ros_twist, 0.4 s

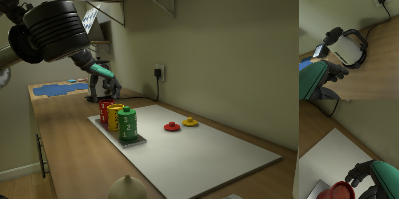R 473 -281 114, 0 0 -100, 88 -47 0, 56, tips 16 11 124, 24 83 126, 6 82 125, -10 42 56, -22 42 51. L 453 20 272, 0 0 -100, -100 0 0, 96, tips 15 12 123, 21 -106 124, 4 -106 125, -13 -107 122, -28 -104 102. Base. Camera -148 -856 305, 83 51 -24, 51 -86 -4

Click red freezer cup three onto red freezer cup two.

right_twist: {linear: {x: -0.049, y: 0.030, z: -0.032}, angular: {x: 0.00, y: 0.00, z: 0.00}}
right_gripper: {position: 0.060}
right_thumb: {thumb_x: -0.003, thumb_y: -0.001, thumb_z: 0.000}
right_index: {index_x: 0.000, index_y: -0.003, index_z: 0.000}
right_middle: {middle_x: 0.000, middle_y: 0.001, middle_z: 0.000}
right_ring: {ring_x: 0.001, ring_y: -0.005, ring_z: 0.015}
right_little: {little_x: 0.000, little_y: -0.005, little_z: 0.011}
left_twist: {linear: {x: 0.000, y: 0.000, z: 0.000}, angular: {x: 0.00, y: 0.00, z: 0.00}}
left_gripper: {position: 0.096}
left_thumb: {thumb_x: 0.000, thumb_y: 0.000, thumb_z: 0.000}
left_index: {index_x: 0.000, index_y: 0.000, index_z: 0.000}
left_middle: {middle_x: 0.000, middle_y: 0.000, middle_z: 0.000}
left_ring: {ring_x: 0.000, ring_y: 0.000, ring_z: 0.000}
left_little: {little_x: 0.000, little_y: 0.000, little_z: 0.000}
cmd_vel: {linear: {x: 0.000, y: 0.000}, angular: {z: 0.000}}
